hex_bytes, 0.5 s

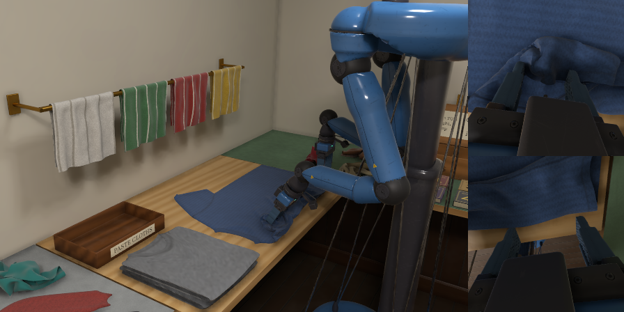R 402 674 1775, 1 100 0, 53 0 85, 80. L 164 734 1439, -39 88 26, 54 0 84, 58. Base. Camera 769, 1 33 94, 100 -2 0

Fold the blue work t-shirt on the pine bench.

800800800800800800262801800800800800800E71800800800
